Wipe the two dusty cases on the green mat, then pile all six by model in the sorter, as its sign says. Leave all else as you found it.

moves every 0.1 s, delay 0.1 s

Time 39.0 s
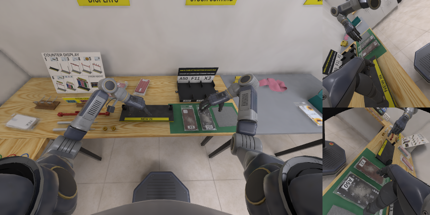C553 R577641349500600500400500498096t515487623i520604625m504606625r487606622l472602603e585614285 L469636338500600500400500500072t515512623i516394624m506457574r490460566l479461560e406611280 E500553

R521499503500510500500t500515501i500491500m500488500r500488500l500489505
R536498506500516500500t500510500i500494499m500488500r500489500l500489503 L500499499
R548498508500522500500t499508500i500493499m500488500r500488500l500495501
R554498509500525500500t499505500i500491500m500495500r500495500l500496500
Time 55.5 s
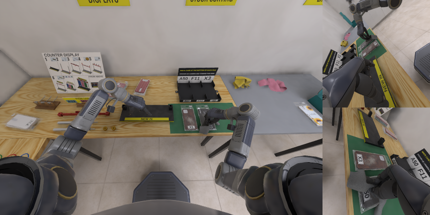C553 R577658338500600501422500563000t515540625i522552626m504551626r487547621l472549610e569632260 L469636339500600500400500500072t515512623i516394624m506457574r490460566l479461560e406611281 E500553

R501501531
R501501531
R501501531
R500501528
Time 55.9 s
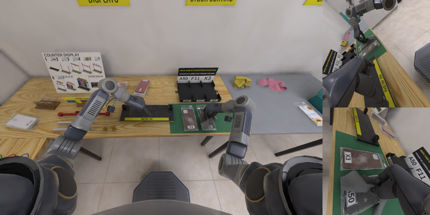C553 R578658350500600500422500562000t515540625i522552626m504551626r487547621l472549610e574628269 L469636339500600500400500500072t515512623i516394624m506457574r490460566l479461560e406611281 E500553

R500501522
R500501504
R501501486
R502501474
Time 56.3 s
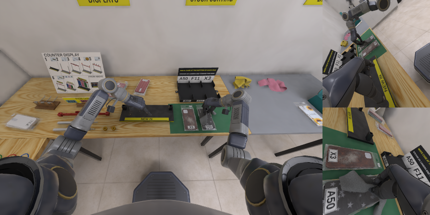C553 R578658358500600500422500562000t515540625i522552626m504551626r487547621l472549610e576625275 L469636339500600500400500500072t515512623i516394624m506457574r490460566l479461560e406611280 E500553

R502502469
R502502468
R502502469
R502502471
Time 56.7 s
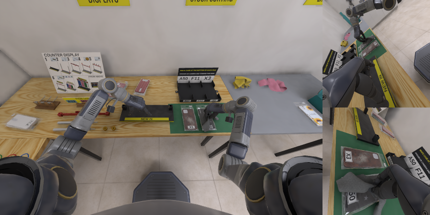C553 R579658346500600501422500563000t515540625i522552626m504551626r487547621l472549610e573629266 L469636339500600500400500500072t515512623i516394624m506457574r490460566l479461560e406611281 E500553

R502502477
R501502495
R501502513
R501502526
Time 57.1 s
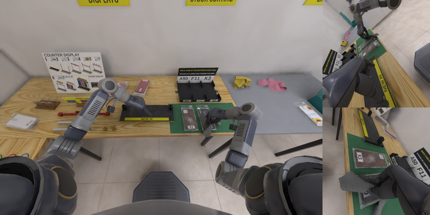C553 R579658338500600501422500563000t515540625i522552626m504551626r487547621l472549610e570632261 L469636339500600500400500500072t515512623i516394624m506457574r490460566l479461560e406611281 E500553

R501502531
R501502532
R501501531
R500501528
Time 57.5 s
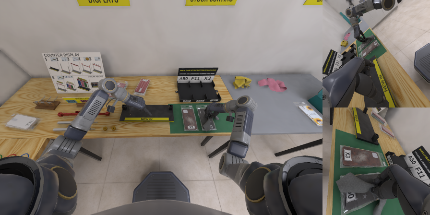C553 R580658350500600500422500562000t515540625i522552626m504551626r487547621l472549610e575628270 L469636339500600500400500500072t515512623i516394624m506457574r490460566l479461560e406611281 E500553

R500501523
R500501513
R500501505
hold
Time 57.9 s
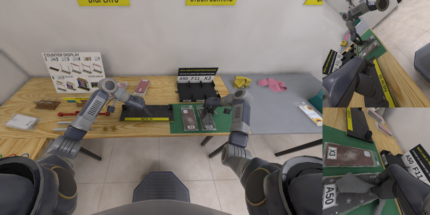C553 R580658360500600500422500562000t515540625i522552626m504551626r487547621l472549610e577623277 L469636339500600500400500500072t515512623i516394624m506457574r490460566l479461560e406611281 E500553

hold
hold
hold
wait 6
R500492499
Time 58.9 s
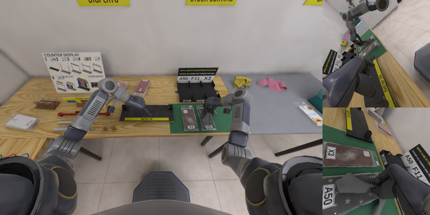C553 R580658360500600500422500563000t515540625i523552626m504551626r487547621l472549610e577623277 L469636339500600500400500500072t515512623i516394624m506457574r490460566l479461560e406611281 E500553

R499483499
R498469500
R494458500
R482454499
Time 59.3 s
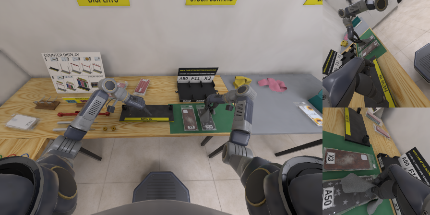C553 R579648360500600500422500563000t515540625i523552626m504551626r487547621l472549610e578622278 L469636339500600500400500500072t515512623i516394624m506457574r490460566l479461560e406611280 E500553

R469458498
R456473498
R448489498
R448507498
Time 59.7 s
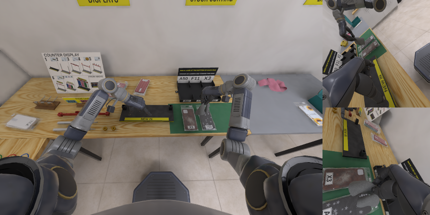C553 R564634360500600500422500562000t515540625i523552626m504551626r487547621l472549610e576621282 L469636339500600500400500500072t515512623i516394624m506457574r490460566l479461560e406611280 E500553

R453522498
R468536499
R483543499
R493538499
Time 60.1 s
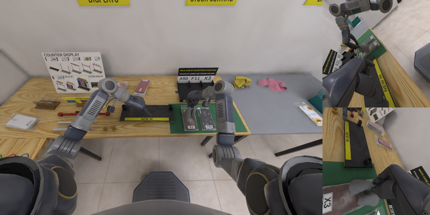C553 R547645359500600500422501562000t515540625i523552626m504551626r487547621l472549610e568626278 L469636339500600500400500500072t515512623i516394624m506457574r490460566l479461560e406611280 E500553

R498528499
R500519499
R501512499
R501505499
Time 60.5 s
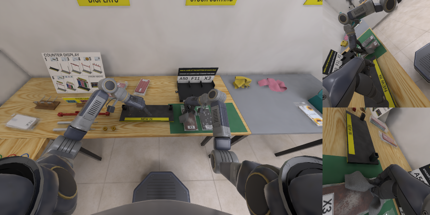C553 R546657359500600500422500562000t515540625i523552626m504551626r487547621l472549610e566628273 L469636339500600500400500500072t515512623i516394624m506457574r490460566l479461560e406611280 E500553

hold
hold
R500501499
hold
R500501497
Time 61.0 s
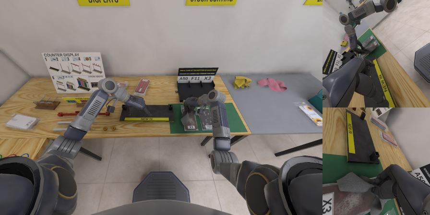C553 R546658359500600500422500563000t515540625i523552626m504551626r487547621l472549610e566629273 L469636339500600500400500500072t515512623i516394624m506457574r490460566l479461560e406611281 E500553

R501501489
R502501480
R502501473
R503501469
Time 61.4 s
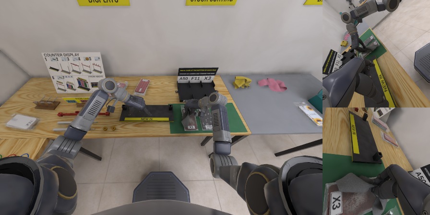C553 R547658354500600500422500563000t515540625i523552626m504551626r487547621l472549610e565630269 L469636339500600500400500500072t515512623i516394624m506457574r490460566l479461560e406611280 E500553

R503501467
R503502468500500500500
R502502471
R502502477
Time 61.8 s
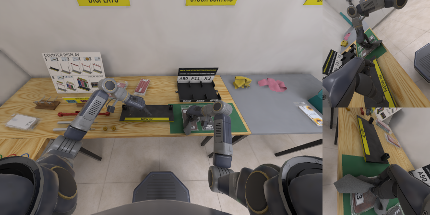C553 R548658341500600501422499563000t515540625i522552626m504551626r487547621l472549610e561634258 L469636339500600500400500500072t515512623i516394624m506457574r490460566l479461560e406611281 E500553

R501502494
R501501512
R501501525
R501502530
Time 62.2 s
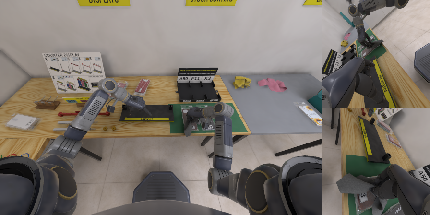C553 R548658342500600501422500563000t515540625i523552626m504551626r487547621l472549610e561634256 L469636339500600500400500500072t515512623i516394624m506457574r490460566l479461560e406611281 E500553

R501501531
R501501530
R501501527
R501501521
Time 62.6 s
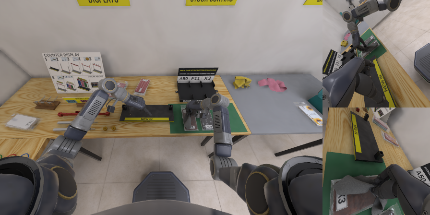C553 R548658354500600500422500562000t515540625i523552626m504551626r487547621l472549610e565631267 L469636339500600500400500500072t515512623i516394624m506457574r490460566l479461560e406611281 E500553

R501501504
R502501486
R502501473
R502501468
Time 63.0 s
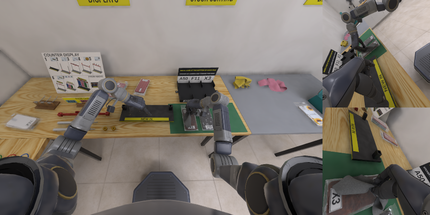C553 R549658354500600501422500563000t515540625i523552626m504551626r487547621l472549610e565630269 L469636339500600500400500500072t515512623i516394624m506457574r490460566l479461560e406611280 E500553

R503502467
R503502468
R502502471
R502502477
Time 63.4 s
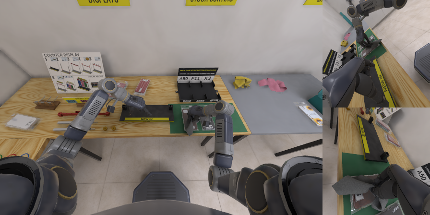C553 R550658341500600501422499563000t515540625i523552626m504551626r487547621l472549610e562634258 L469636339500600500400500500072t515512623i516394624m506457574r490460566l479461560e406611281 E500553

R502501494
R502502512
R501502525
R501501530
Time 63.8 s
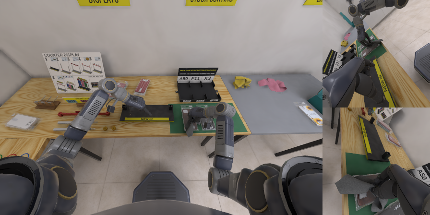C553 R550658342500600501422500562000t515540625i523552626m504551626r487547621l472549610e561634256 L469636339500600500400500500072t515512623i516394624m506457574r490460566l479461560e406611281 E500553

R501501531
R501501530
R501501527
R501501523
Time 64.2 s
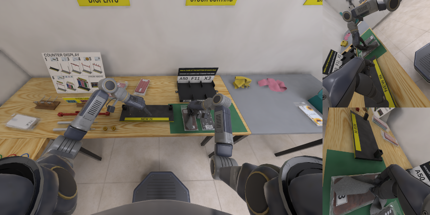C553 R551658354500600500422500562000t515540625i523552626m504551626r487547621l472549610e565631267 L469636339500600500400500500072t515512623i516394624m506457574r490460566l479461560e406611281 E500553

R501501514
R500501504
hold
hold
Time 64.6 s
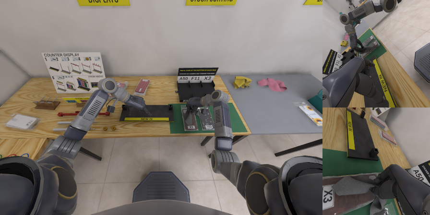C553 R551658359500600500422500562000t515540625i523552626m504551626r487547621l472549610e566628273 L469636339500600500400500500072t515512623i516394624m506457574r490460566l479461560e406611281 E500553

hold
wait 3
R500495499
R500488499
R501476499
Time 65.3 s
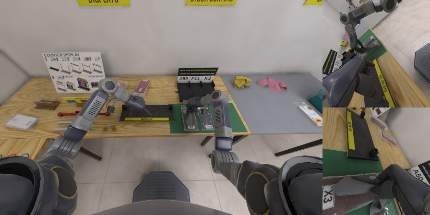C553 R551657359500600500422500562000t515540625i523552626m504551626r487547621l472549610e566628273 L469636339500600500400500500072t515512623i516394624m506457574r490460566l479461560e406611281 E500553

R504464499
R514455498
R527453497
R542465496
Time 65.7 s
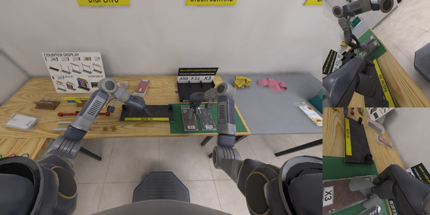C553 R553643359500600501422500563000t515540625i523552626m504551626r487547621l472549610e569626277 L469636339500600500400500500072t515512623i516394624m506457574r490460566l479461560e406611280 E500553

R555480496
R560491495
R562496495
R562498495
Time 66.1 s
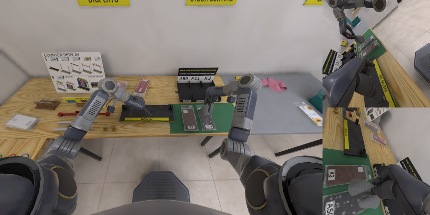C553 R575633358500600501422500563000t515540625i523552626m504551626r487547621l472549610e578620282 L469636339500600500400500500072t515512623i516394624m506457574r490460566l479461560e406611280 E500553

R561498495
R558498495
R553498495
R540498496
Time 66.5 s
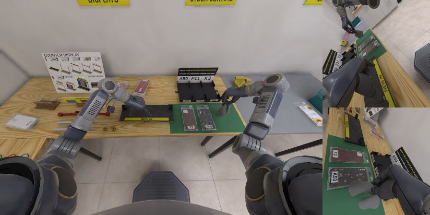C553 R598632356500600500422499562000t515540625i523552626m504551626r487547621l472549610e589613284 L469636339500600500400500500072t515512623i516394624m506457574r490460566l479461560e406611280 E500553

R526498497
R513498498
hold
hold
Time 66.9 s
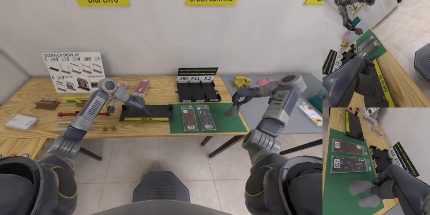C553 R615632355500600500422499562000t515540625i523552626m504551626r487547621l472549610e595607285 L469636339500600500400500500072t515512623i516394624m506457574r490460566l479461560e406611280 E500553

hold
hold
hold
R498500499
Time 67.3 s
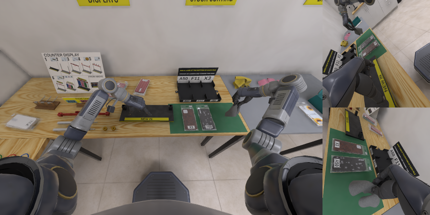C553 R615632355500600500422500562000t515540625i523552626m504551626r487547621l472549610e595607284 L469636339500600500400500500072t515512623i516394624m506457574r490460566l479461560e406611280 E500553

hold
hold
hold
hold
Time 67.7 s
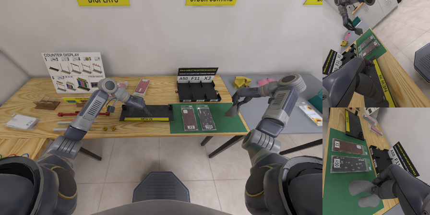C553 R614632355500600500422500563000t515540625i523552626m504551626r487547621l472549610e595607284 L469636339500600500400500500072t515512623i516394624m506457574r490460566l479461560e406611280 E500553

hold
hold
hold
hold
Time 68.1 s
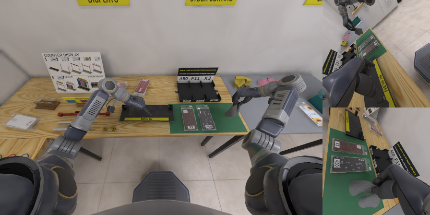C553 R614632355500600500422500563000t515540625i523552626m504551626r487547621l472549610e595607284 L469636339500600500400500500072t515512623i516394624m506457574r490460566l479461560e406611280 E500553

hold
hold
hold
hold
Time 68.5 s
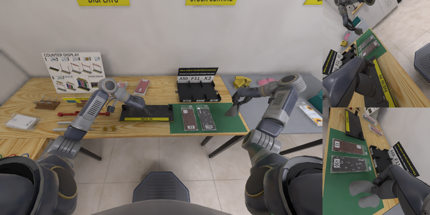C553 R614632355500600500422500563000t515540625i523552626m504551626r487547621l472549610e595607284 L469636339500600500400500500072t515512623i516394624m506457574r490460566l479461560e406611280 E500553

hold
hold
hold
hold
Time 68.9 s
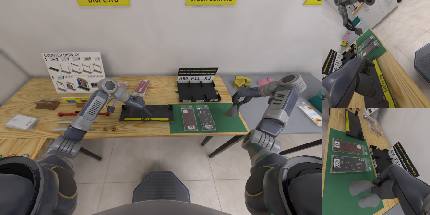C553 R614632355500600500422500563000t515540625i523552626m504551626r487547621l472549610e595607284 L469636339500600500400500500072t515512623i516394624m506457574r490460566l479461560e406611280 E500553

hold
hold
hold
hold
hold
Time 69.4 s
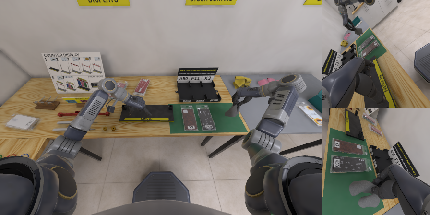C553 R614632355500600500422500563000t515540625i523552626m504551626r487547621l472549610e595607284 L469636339500600500400500500072t515512623i516394624m506457574r490460566l479461560e406611280 E500553

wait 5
R499506500
R499514500
R499525500
R499534500
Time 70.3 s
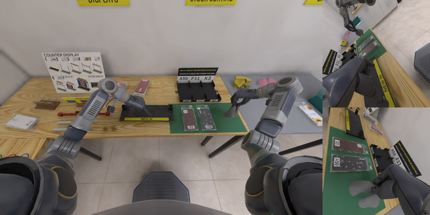C553 R614636355500600500422500563000t515540625i523552626m504551626r487547621l472549610e594608284 L469636339500600500400500500072t515512623i516394624m506457574r490460566l479461560e406611280 E500553

R499540499
R500539499500500500500
R499531499
R499521499
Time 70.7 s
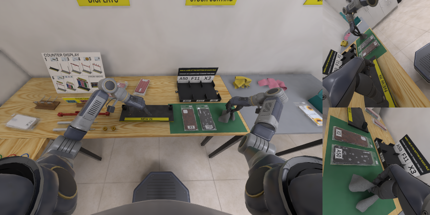C553 R614653355499600500422500562000t515540625i523552626m504551626r487547621l472549610e592611282 L469636339500600500400500500072t515512623i516394624m506457574r490460566l479461560e406611280 E500553

R499514499
R499509499t504533484m501491495
R499504499t503522490i498489495m501498497r500506501l499505500
Rt501500497i499507500m500511500r499517502l498514501
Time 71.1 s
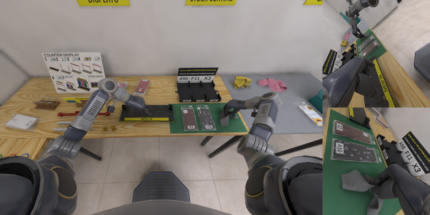C553 R614659355500600500422500562000t515540625i523553626m504551626r487547621l472549610e591612282 L469636339500600500400500500072t515512623i516394624m506457574r490460566l479461560e406611280 E500553

Rt500483500i499516500m500519501r500520501l499520500
R500499499t500480501i499516500m500515500r501517499l501519499
Rt500483501i499513499m500510500l503508499
Rt500494500i499505499m500503499r500505499l501505499
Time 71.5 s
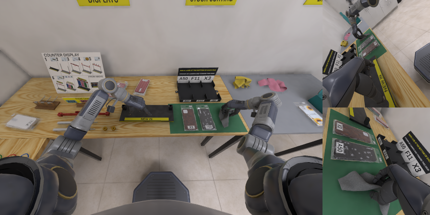C553 R614659355500600500422500562029t515525625i522568626m504569626r488569622l472571609e591612282 L469636339500600500400500500072t515512623i516394624m506457574r490460566l479461560e406611280 E500553

hold
hold
hold
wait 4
R499494499 L505498504500498500500
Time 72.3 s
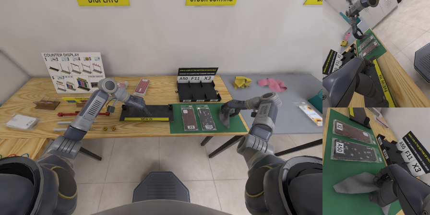C553 R614659355500600500422500562034t515522624i521571625m504571625r487572621l472573609e591612282 L469636339500600500400500500072t515512623i516394624m506457574r490460566l479461560e406611280 E500553

R499486499t500496500i500504500m500504500r500504500l500504500 L512497511500496500500
R497475498t500488500i500512500m500513500r500512500l501512500 L522495519500494500500
R493466497t500480500i500520500m500520500r500515501l501515500 L530493526500492500500
R479461493t500476500i500524500m500523500r500520501l501518497 L535492531501490500500
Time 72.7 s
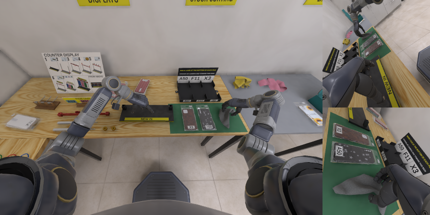C553 R614654355500600500422500562044t515517625i521576625m504576625r487577622l472579609e591612282 L475635344500600500400500494072t515512623i516394624m506457574r490460566l479461560e409609285 E500553

R464461488t500478499i500522499m500521500r500521500l500516495 L538492534501489499500
R453468484t500486498m500515500l500512495e483518489 L539491536501488499500
R446477482r500510499l499508496 L539491535501488500500
R442483481499500501500 L537492533501489500500e529479527
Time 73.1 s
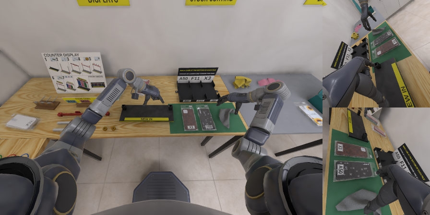C553 R600638351500600501422500563096t515489623i521604625m504604626r487602622l473601604e586618279 L491631358500600499402500478072t515512623i516394624m506457574r490460566l479461560e419603298 E500553

R443484481 L533493529501490500500
R445485482 L524494522501493499500
R449486483 L515496514501495499500
R461489487 L507497507
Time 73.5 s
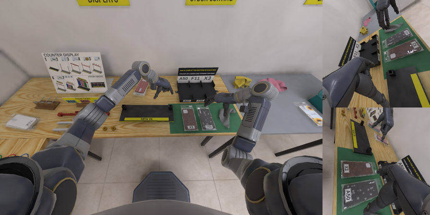C553 R576631343500600500422500563096t515488623i521605624m504607625r487607622l472605602e576625273 L505628371500600499406500465072t515512623i516394624m506457574r490460566l479461560e431595308 E500553

R474492491
R487496495
hold
hold
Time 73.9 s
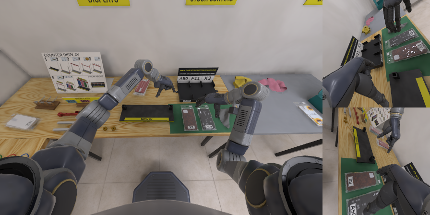C553 R564627339500600500422500563096t515488623i521605624m504607625r487607622l472605602e572627272 L507628373500600500407500463072t515512623i516394624m506457574r490460566l479461560e433594309 E500553

hold
hold
hold
L498500498
hold
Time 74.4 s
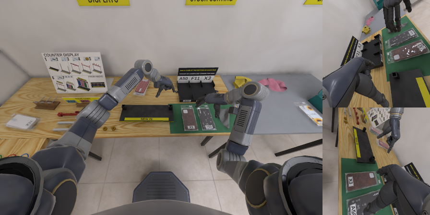C553 R564628339499600500422500563096t515488623i521605624m504607625r487607622l472605602e572627272 L507628373500600500407500463072t515512623i516394624m506457574r490460566l479461560e433594309 E500553

hold
hold
hold
B503503505
B508509514
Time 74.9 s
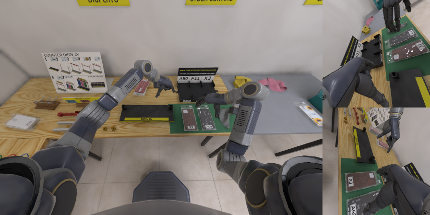C553 R564628339499600500422500563096t515488623i521605624m504607625r487607622l472605602e572627272 L507628373500600500407500463072t515512623i516394624m506457574r490460566l479461560e432594309 E500553

B513516524
B518523533
B524530543
B528535551
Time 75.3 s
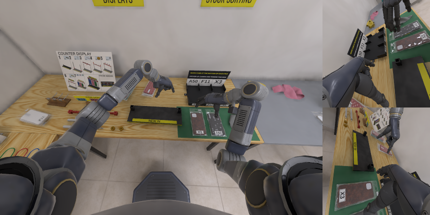C553 R563628340499600500422499563096t515488623i521605624m504607625r487607622l472605602e570627273 L506628374500600500407500463072t515512623i516394624m506457574r490460566l479461560e431594309 E500553

L498499499 B531540558
B534545564
B537549570
B539552575
